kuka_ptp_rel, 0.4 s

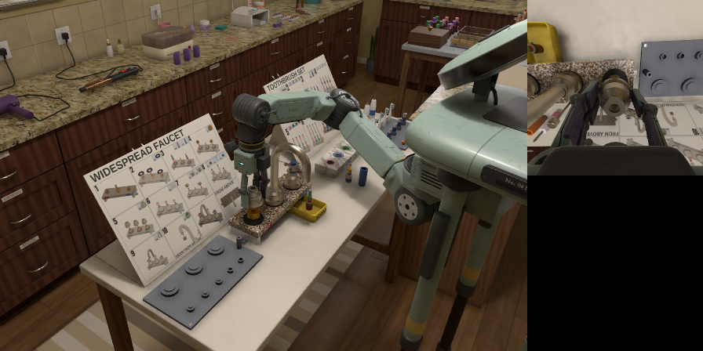R joints 12 109 -69 104 -66 104 86, 541 307 985, 0 0 -100, -21 98 0, 52. Torso joints 579. Base. Camera -210 918 1664, 64 -55 -54, -65 -76 0

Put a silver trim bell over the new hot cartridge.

PTP_REL {A1 0.30, A2 -0.58, A3 -0.59, A4 1.02, A5 -0.53, A6 -0.72, A7 0.28}
GRIP(42.3)
